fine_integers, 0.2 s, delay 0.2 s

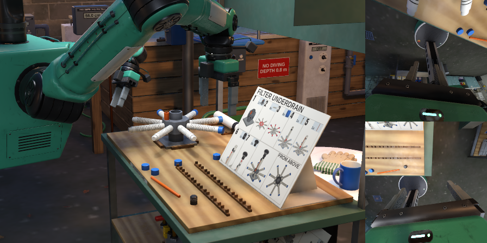R 459 -350 355, 0 0 -100, 0 -100 0, 110. L 485 309 215, -52 -22 -83, 9 -97 21, 40. Base. Camera -312 -1423 698, 51 82 -28, 85 -53 -1
45945,-34952,35503,-31413,-4,41,11000,48487,30866,21538,28058,391,-7983,3957,0,0,0

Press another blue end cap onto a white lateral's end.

45935,-34998,35493,-31402,-2,41,11000,48421,30684,21379,28163,109,-7761,3957,-2,14,0
